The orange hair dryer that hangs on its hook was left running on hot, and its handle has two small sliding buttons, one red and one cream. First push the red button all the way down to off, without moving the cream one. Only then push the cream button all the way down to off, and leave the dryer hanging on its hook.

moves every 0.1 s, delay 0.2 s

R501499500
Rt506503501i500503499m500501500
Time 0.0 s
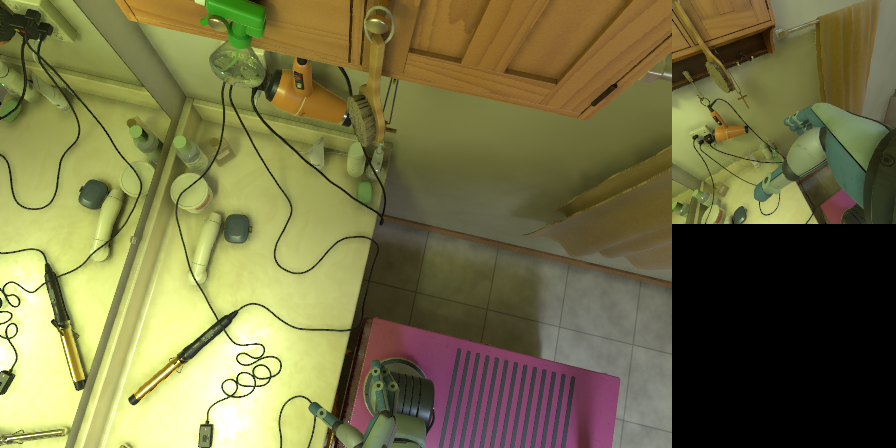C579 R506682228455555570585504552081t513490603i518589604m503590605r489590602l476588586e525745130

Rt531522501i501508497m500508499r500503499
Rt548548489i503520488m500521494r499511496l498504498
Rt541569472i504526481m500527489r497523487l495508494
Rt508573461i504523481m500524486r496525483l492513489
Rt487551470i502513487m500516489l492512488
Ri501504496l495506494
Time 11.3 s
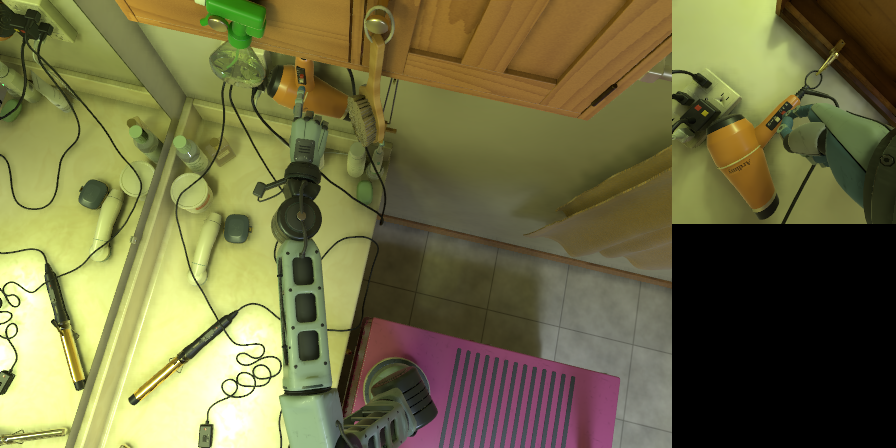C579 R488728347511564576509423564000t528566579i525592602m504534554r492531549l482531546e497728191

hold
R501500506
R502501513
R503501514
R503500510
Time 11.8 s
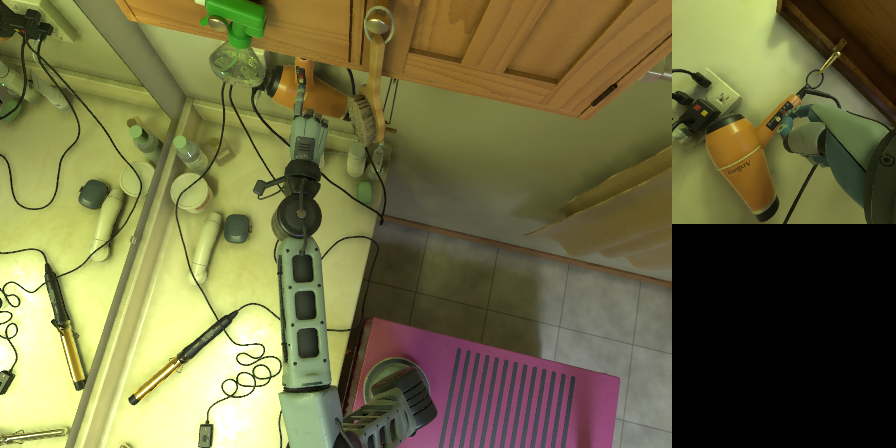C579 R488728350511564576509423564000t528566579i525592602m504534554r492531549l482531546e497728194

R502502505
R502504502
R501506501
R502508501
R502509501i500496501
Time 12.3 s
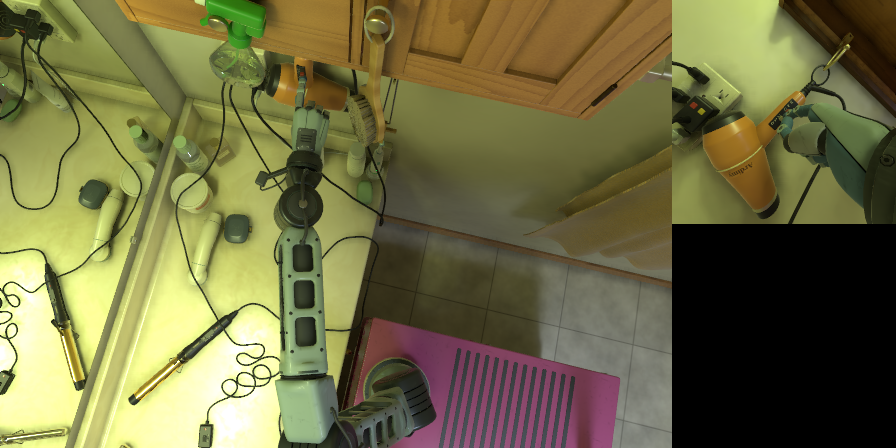C579 R489730353510564576509423563000t528566579i524595601m504534554r492531549l482531546e494729197

R501507500
R500507499
R501507500i500496502
R501507500i500496502
R500508499i500495502
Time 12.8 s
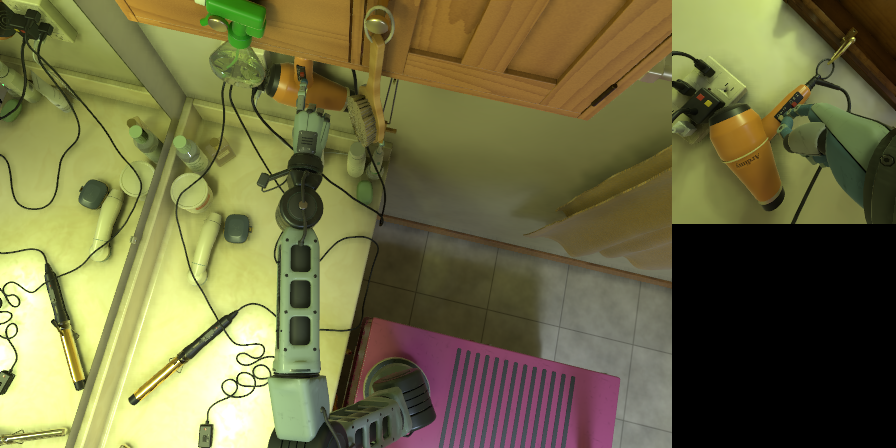C579 R489734353510564576509423563000t528566579i524596600m504534554r492531549l482531546e490731197

R500507499i501494503
R501505499i501496502
R501506499i501498501
R501506499i500501499
Ri500503499
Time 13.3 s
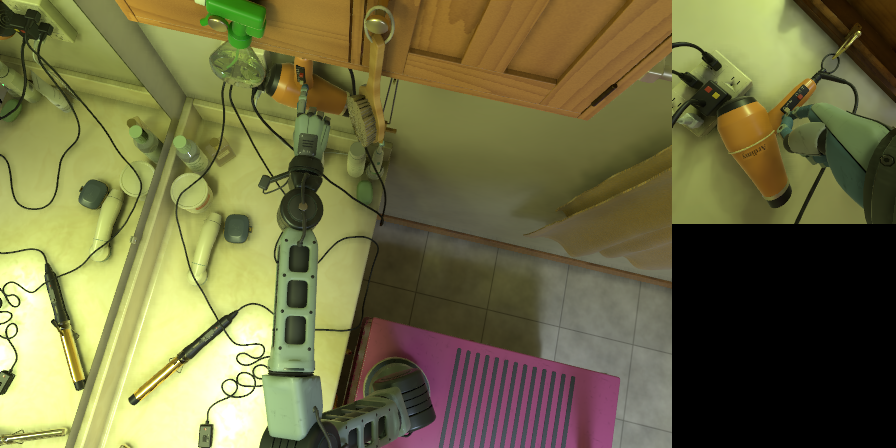C579 R489738353511564576509423564000t528566579i524589603m504534554r492531549l482531546e486733196

R501498499i500503499
R501491498
R500485497
R500484495
R500487492i500502499
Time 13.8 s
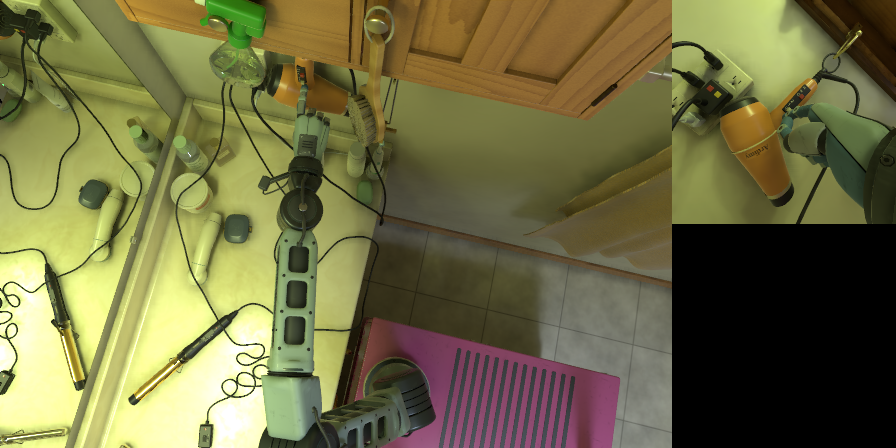C579 R489736353511564576509424564000t528566579i524590603m504534554r492531549l482531546e488732196

R498489485i500503499
R497493478i500503499
R496496470i500503499
R495497464i500502499e509501466
R495498462
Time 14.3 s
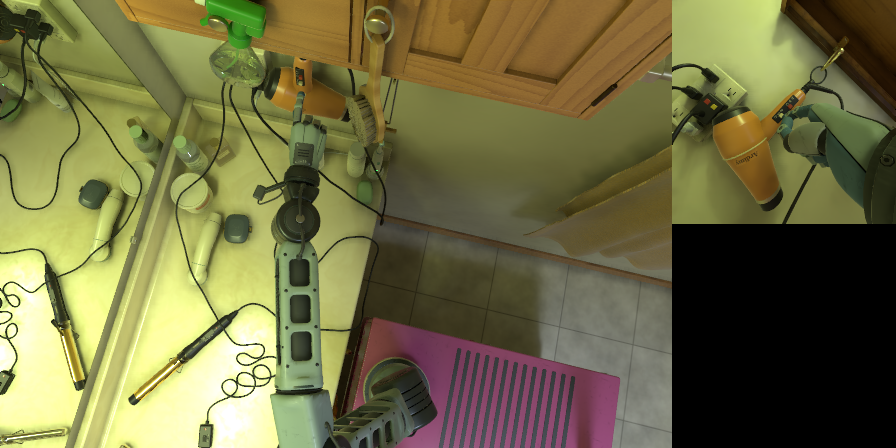C579 R487732343510564576509423564000t528566579i524592602m504534554r492531549l482531546e493731187

R496499465
R498499475
R499499485
R500500493
hold
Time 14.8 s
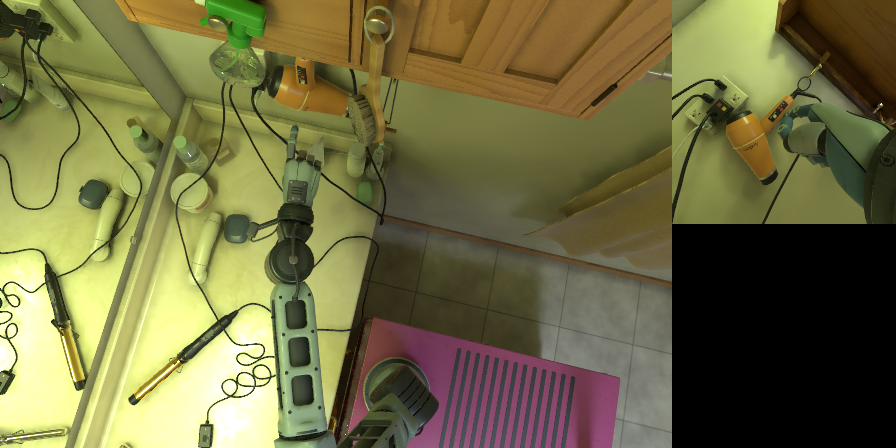C579 R485732328510564576509423563000t528566579i524592602m504534554r492531549l482531546e496732173

hold
hold
hold
hold
hold
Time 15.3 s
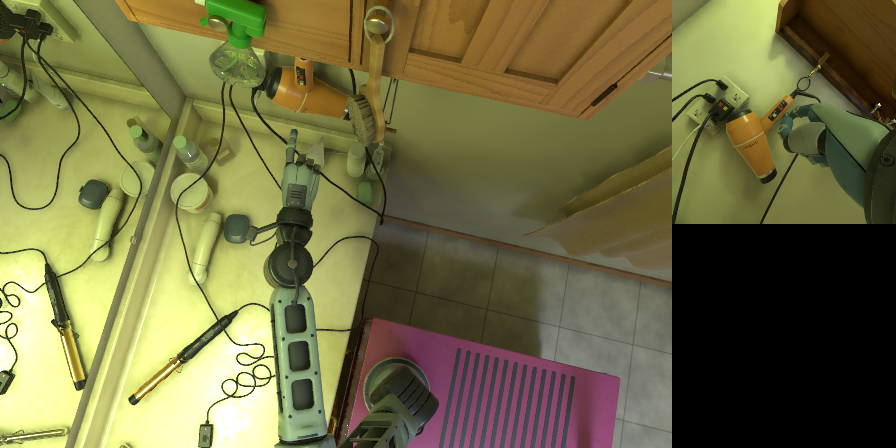C579 R485732327510564576509423564000t528566579i524592602m504534554r492531549l482531546e497732173

hold
hold
hold
hold
hold
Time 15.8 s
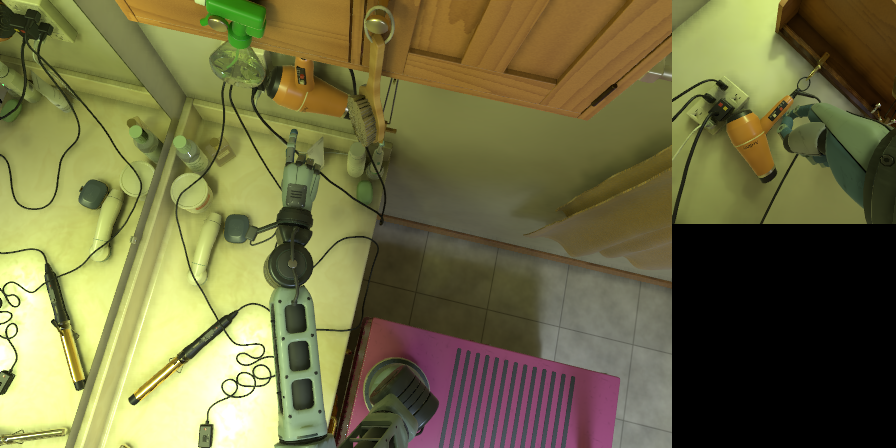C579 R485732327510564576509423564000t528566579i524592602m504534554r492531549l482531546e497732173

hold
R502499500
hold
hold
hold
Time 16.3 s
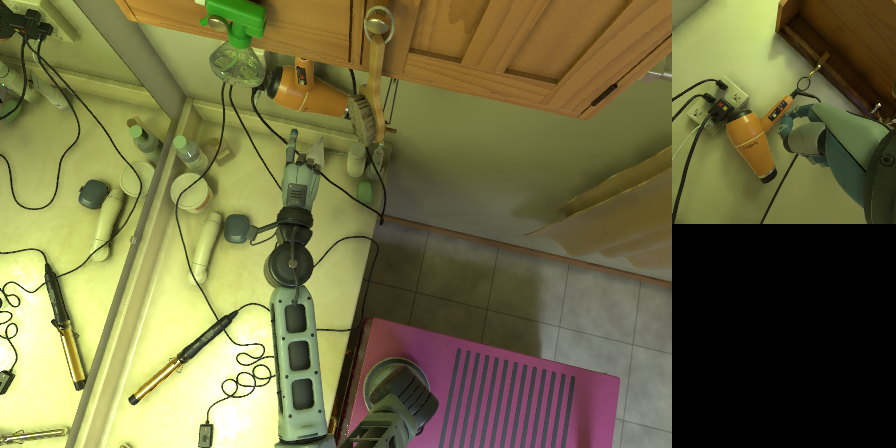C579 R485732328511564576509423564000t528566579i524592602m504534554r492531549l482531546e496732173

hold
R502497513
R503495526
R506496530
R505496527
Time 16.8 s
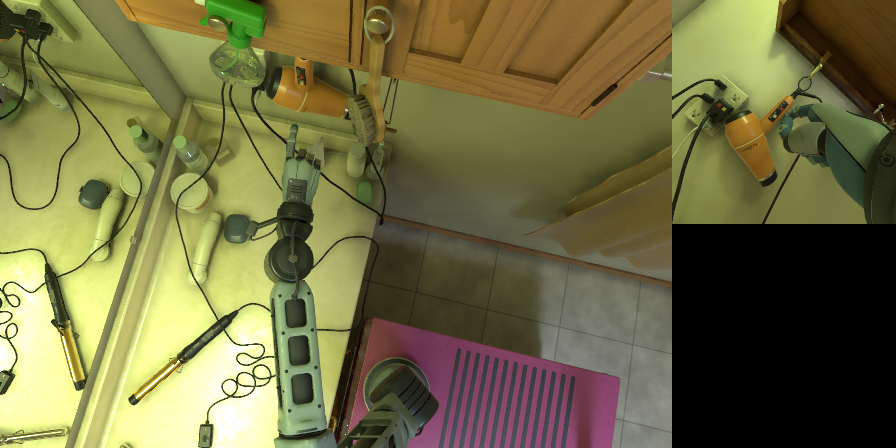C579 R485731334511564576509423564000t528566579i524592602m504534554r492531549l482531546e496731178

R505496525
R506497524
R506498522
R506498520
R505499516
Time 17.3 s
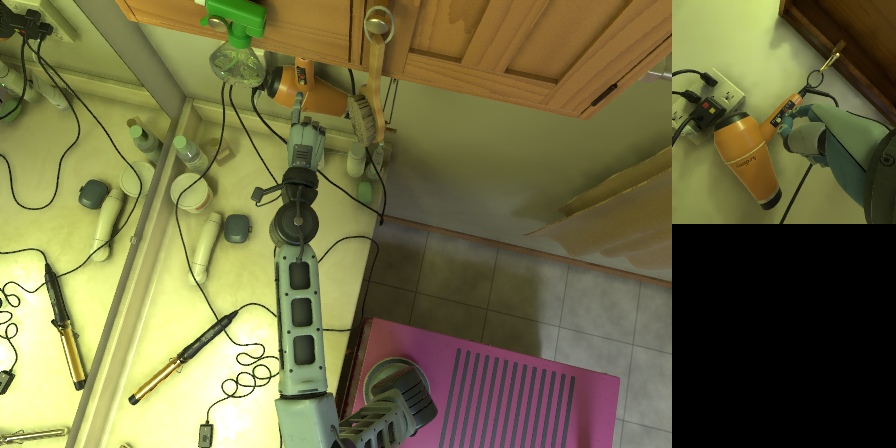C579 R487730348511564576509424564000t528566579i524592602m504534554r492531549l482531546e495729192

R504499512
R503502506
R502505502
R501507500
R501507500i500498501
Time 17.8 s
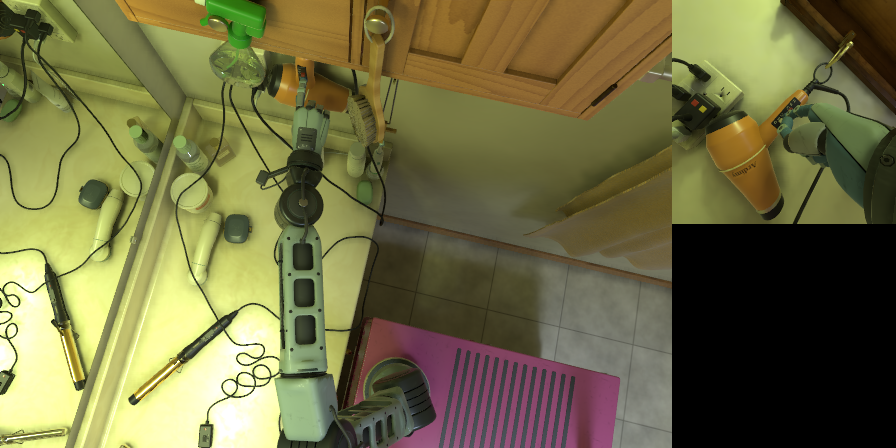C579 R489731353510564576509423564000t528566579i524594601m504534554r492531549l482531546e494729197

R501508500
R502509501i500495502
R502509501
R501508500i500494503
R501509501i500492503
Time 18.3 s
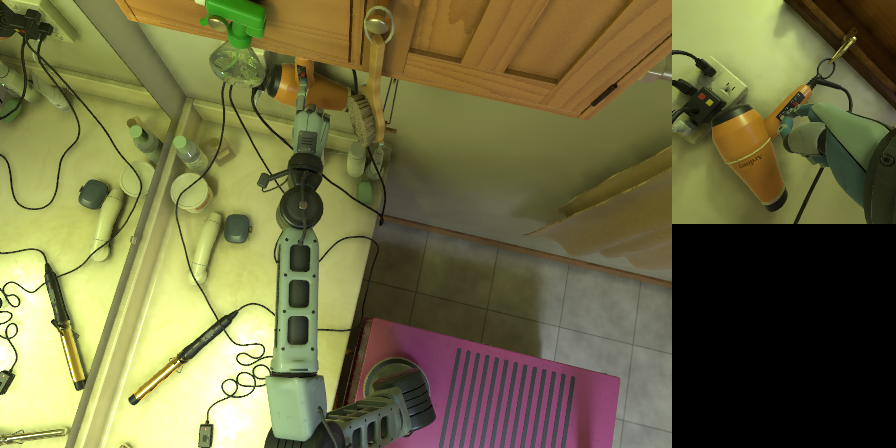C579 R489735353510563577509423563000t528566579i525599599m504534554r492531549l482531546e488732197

R501509501i500490505
R501510501i500487506
R501510501i499484508
R502508501i499480509
R502505501i499476511
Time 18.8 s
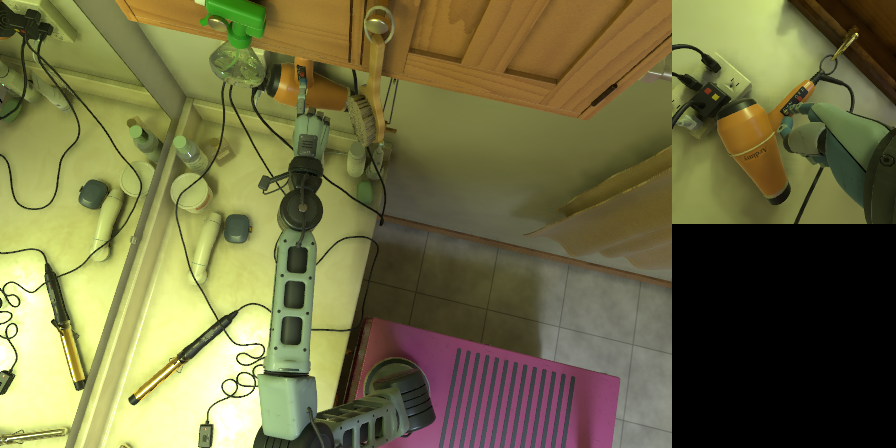C579 R489737353510563577509422562000t528566579i525608594m504534554r492531549l482531546e484734196

R501498501i499473512
R501491500i498471512
R501488497i498473511
R500488493i498475508
R498492485i497477505
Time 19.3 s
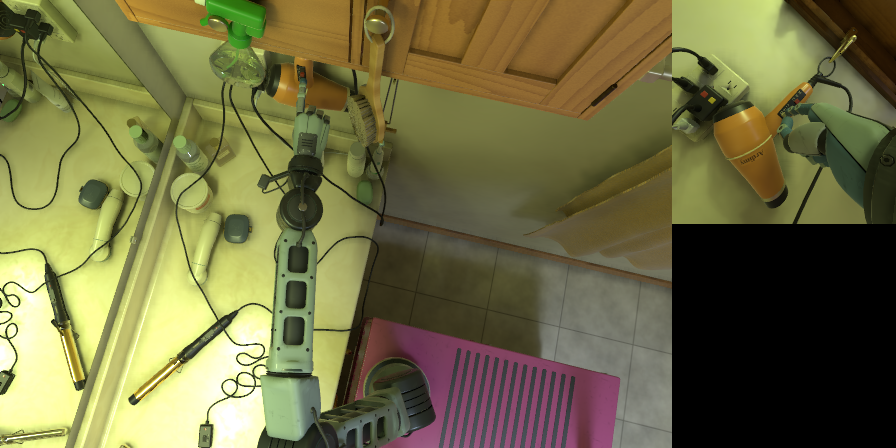C579 R489734353510563577509423563000t528566579i525594601m504534554r492531549l482531546e488732196

R496495477i498485503e516494479
R494498468i498486502
R494499462i499487502
R495499461i500503500
R496498465i501511498
